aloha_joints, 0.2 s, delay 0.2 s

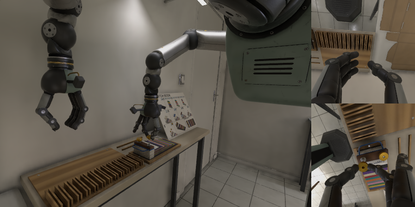R joints 103 6 -120 102 -59 7 -165, 454 5 934, -1 0 -100, 98 -17 -1, 18, tips 0 -19 144, 23 87 141, 0 17 146, -23 79 145. L joints 123 55 -128 112 -74 13 53, 484 334 1040, -1 0 -100, -1 100 0, 21, tips 0 20 144, 23 -19 147, 0 -19 147, -23 -18 146. Torso joints 803. Base. Camera 28 496 1166, 63 -77 -14, -77 -64 5
[2.147, 0.959, -2.241, 1.949, -1.285, 0.234, 0.927, 0.17, 0.000, 0.020, 0.144, 0.023, -0.019, 0.147, 0.000, -0.019, 0.147, -0.023, -0.018, 0.146, 1.806, 0.097, -2.097, 1.783, -1.031, 0.130, -2.880, 0.15, 0.000, -0.019, 0.144, 0.023, 0.087, 0.141, 0.000, 0.017, 0.146, -0.023, 0.079, 0.145, 0.803, 0.000, 0.000, 0.000]

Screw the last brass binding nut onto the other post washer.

[2.147, 0.960, -2.241, 1.950, -1.285, 0.233, 0.927, 0.17, 0.000, 0.020, 0.144, 0.023, -0.019, 0.147, 0.000, -0.019, 0.147, -0.023, -0.018, 0.146, 1.793, 0.091, -2.105, 1.775, -1.024, 0.118, -2.883, 0.03, 0.000, 0.003, 0.134, 0.023, 0.089, 0.140, 0.000, -0.017, 0.128, -0.023, 0.079, 0.145, 0.803, 0.000, 0.000, 0.000]
